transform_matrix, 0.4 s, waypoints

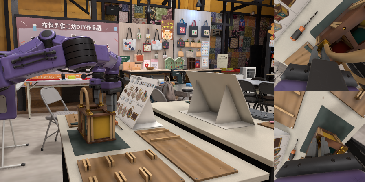R 509 -133 145, 0 0 -100, -83 -56 0, 15. L 515 66 144, 0 0 -100, -83 -56 0, 15. Base. Camera 143 -1082 363, 46 88 -14, 89 -46 0
right matrix: 0.559 -0.829 -0.004 0.509 -0.829 -0.559 0.001 -0.133 -0.004 0.003 -1.000 0.145; gripper: 0.015
left matrix: 0.560 -0.828 0.005 0.515 -0.828 -0.560 0.001 0.066 0.002 -0.004 -1.000 0.144; gripper: 0.015
base: 0.000 0.000 0.000

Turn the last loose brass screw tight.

right matrix: -0.140 -0.990 -0.002 0.509 -0.990 0.140 0.005 -0.133 -0.005 0.003 -1.000 0.144; gripper: 0.007
left matrix: -0.135 -0.991 0.002 0.516 -0.991 0.135 -0.005 0.066 0.005 -0.003 -1.000 0.144; gripper: 0.007
